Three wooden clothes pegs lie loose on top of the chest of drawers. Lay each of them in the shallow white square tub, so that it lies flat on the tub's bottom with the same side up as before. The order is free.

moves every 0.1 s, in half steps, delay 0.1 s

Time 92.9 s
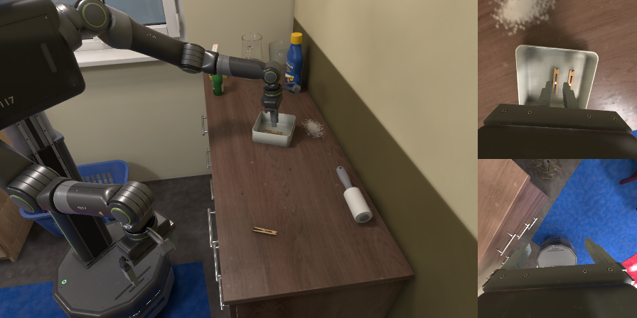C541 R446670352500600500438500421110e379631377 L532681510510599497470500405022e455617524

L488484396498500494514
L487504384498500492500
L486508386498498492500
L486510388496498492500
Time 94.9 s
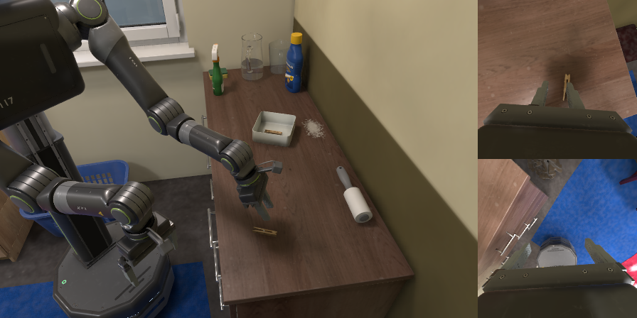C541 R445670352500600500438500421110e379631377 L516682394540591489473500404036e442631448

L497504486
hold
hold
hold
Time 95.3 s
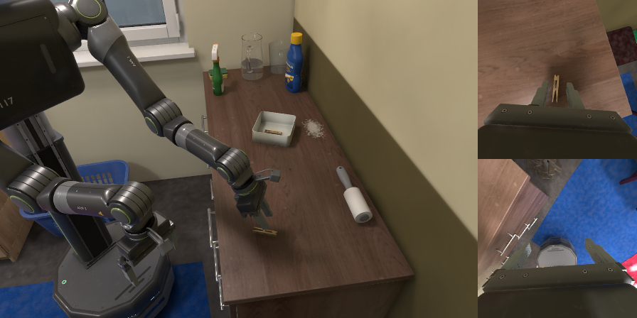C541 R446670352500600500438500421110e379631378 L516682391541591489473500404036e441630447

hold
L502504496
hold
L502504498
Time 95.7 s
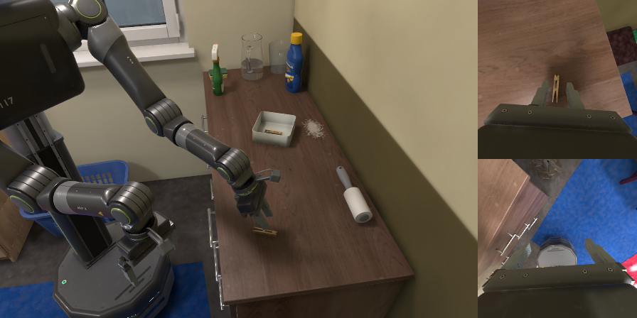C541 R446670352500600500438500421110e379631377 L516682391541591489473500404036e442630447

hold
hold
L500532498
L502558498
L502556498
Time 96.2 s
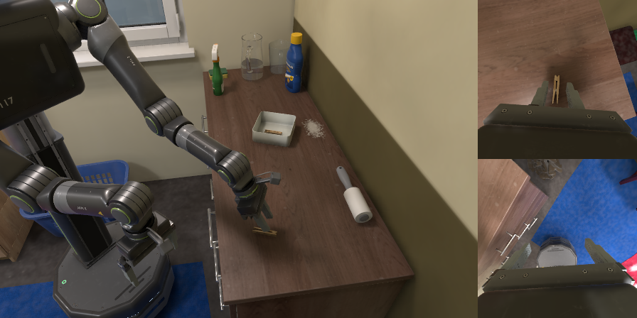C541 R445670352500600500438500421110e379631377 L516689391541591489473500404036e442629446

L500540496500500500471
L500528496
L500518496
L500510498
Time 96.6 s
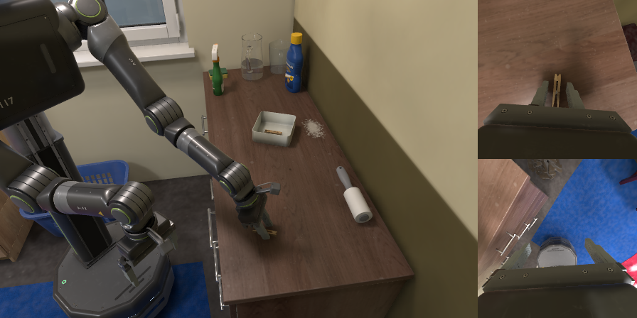C541 R446670352500600500438500421110e379631377 L516694391541591489473500404036e442628445

L500506498
L500504498500500500473
hold
hold
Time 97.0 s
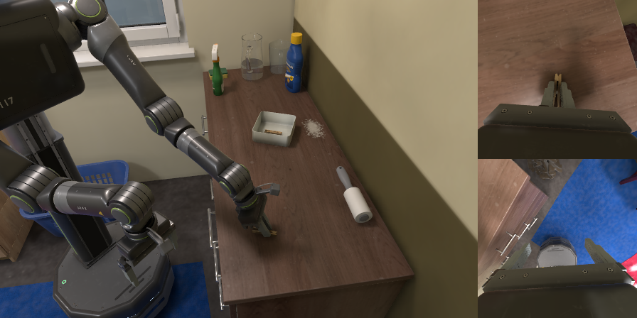C541 R446670352500600500438500421110e379631377 L516695391541591489473500404012e442628445

hold
L502464508
L505428524
L508426554500502500500
L513442582
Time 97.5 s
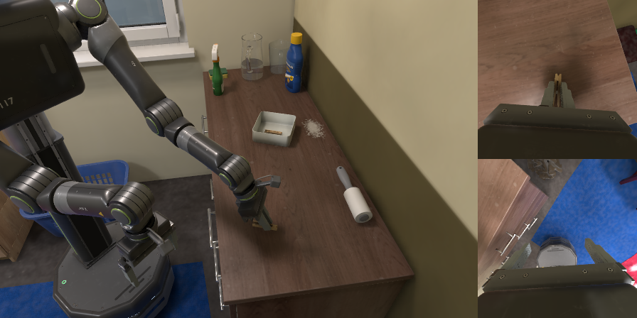C541 R446670352500600500438500421110e379631377 L517685395541591488473500404012e441633452

L516462599
L518478605
L518490607
L518494607
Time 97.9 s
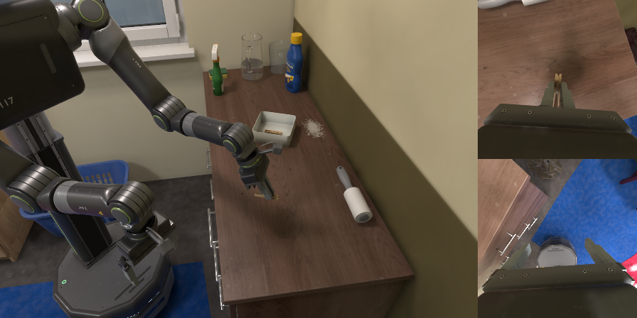C541 R446670352500600500438500421110e379631377 L520677417541591488473499404012e443639471

L516500607
L516502607500502500500
L518504607
L518504607
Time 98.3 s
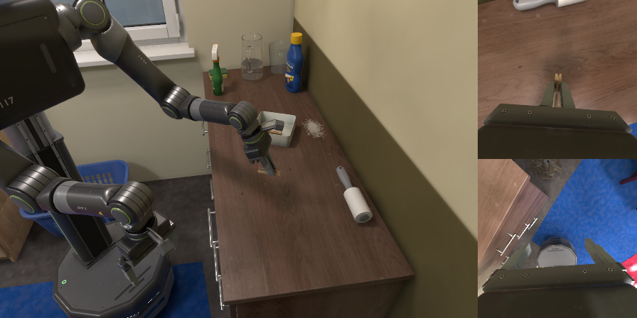C541 R446670352500600500438500421110e379631377 L524676441541591488472500404012e445639493

L516504607
L516504605
L518504607502502500500
L518504607
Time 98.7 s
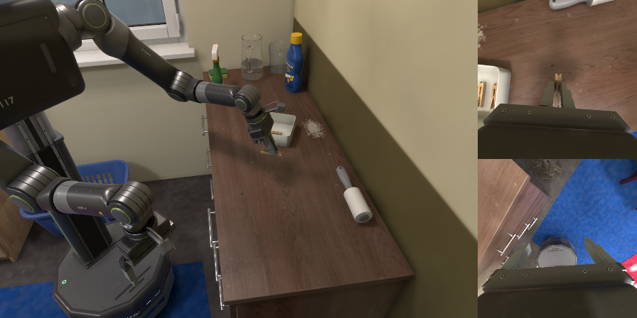C541 R446670352500600500438500421110e379631377 L527676462540591487472499404012e445636509

L516504607
L516504607500500500500
L516504607
L516504607
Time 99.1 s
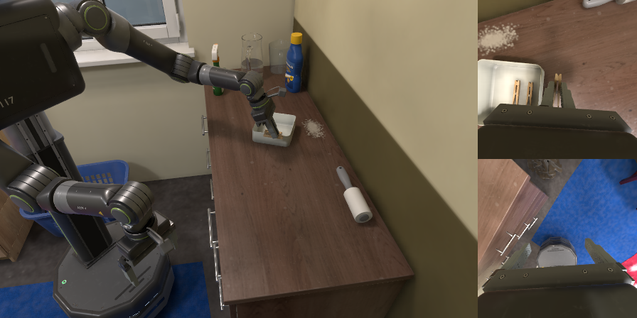C541 R446670352500600500438500421110e379631377 L531677490540591487471500404012e444624531

L516502605
L516502603
L513502590500502500500
L511502570
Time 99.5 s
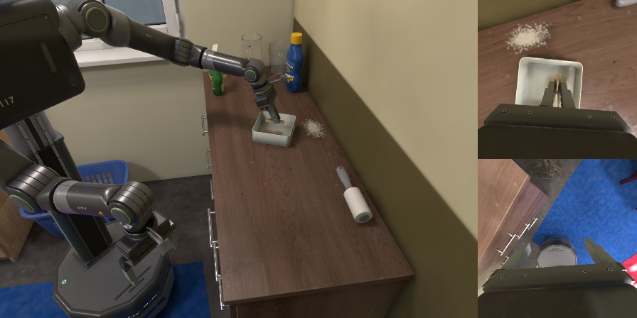C541 R445670352500600500438500421110e379631377 L534677511540591487471500404012e444617539

L505502538502500500500
hold
hold
hold
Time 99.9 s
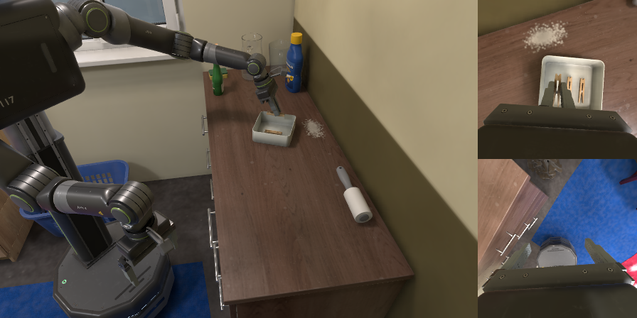C541 R445670352500600500438500421110e379631377 L536677521540591487470500405012e444613542

hold
hold
hold
L498500496
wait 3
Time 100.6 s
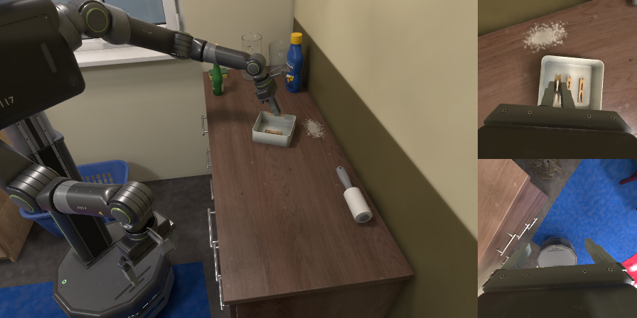C541 R445670352500600500438500421110e379631377 L536677521540591487470500405012e444613543

L500540496
L498574496
L498576496
L500558498
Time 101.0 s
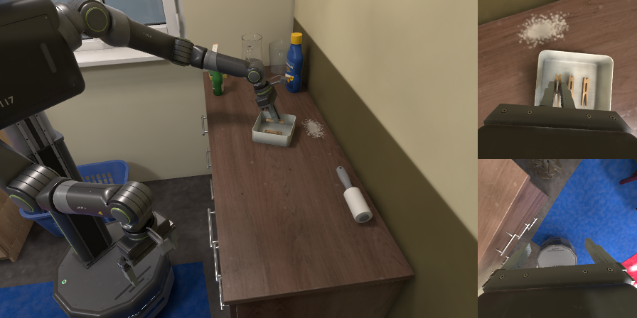C541 R446670352500600500438500421110e379631377 L536689521540591487470500405012e444620537

L498536496
L496520496500500500510
L498508498
hold
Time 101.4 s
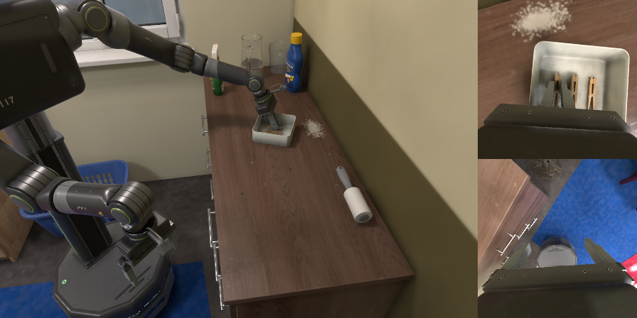C541 R445670352500600500438500421110e379631377 L536694520541590487470500405012e444622534

hold
hold
L500500496
hold
hold
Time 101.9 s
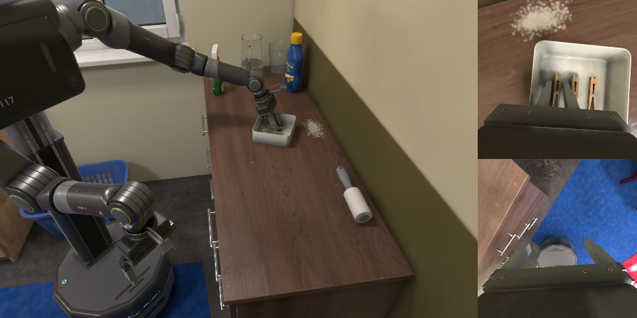C541 R445670352500600500438500421110e379631377 L536694521540591487470500405022e444622534

hold
L498466498
L498430498500500500537
L498410496
L492410494
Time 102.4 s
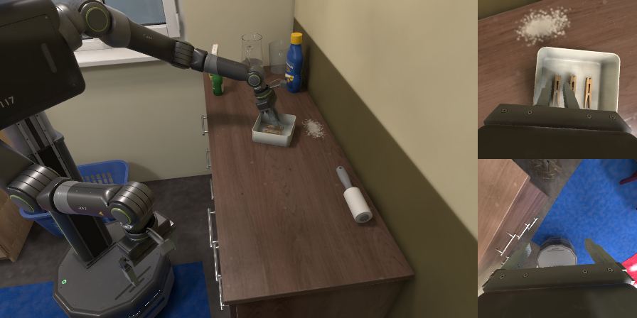C541 R446670352500600500438500421110e379631377 L535684521540591487470500405022e443616541

L480412491
L465418485
L455434482
L453452480
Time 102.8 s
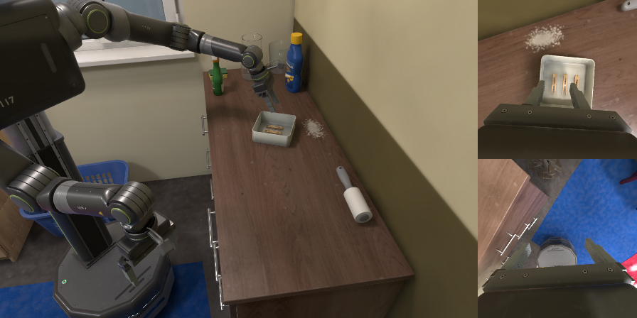C541 R446670352500600500438500421110e379631377 L530665519541590487470500405059e440601553

L471476485
L492494492
hold
hold
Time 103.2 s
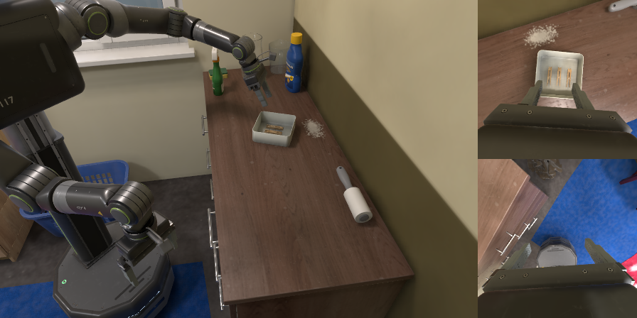C541 R445670352500600500438500421110e379631377 L525660517540591487470500405059e439596556

hold
hold
hold
hold
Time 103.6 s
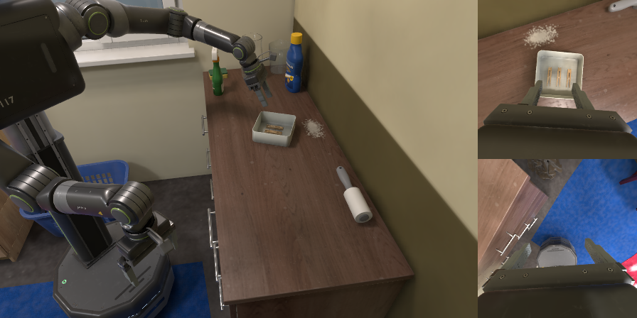C541 R445670352500600500438500421110e379631377 L525660517540591487470500405059e439596556

hold
hold
hold
hold
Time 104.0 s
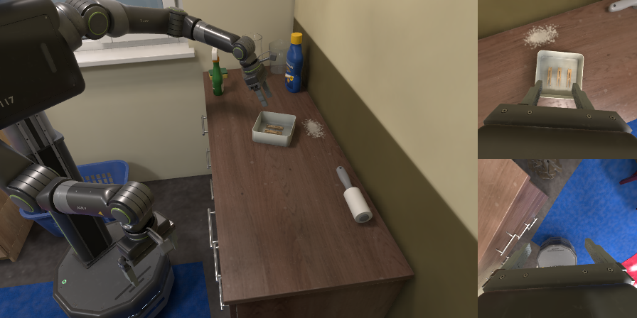C541 R445670352500600500438500421110e379631377 L525660517540591487470500405059e439596556

done
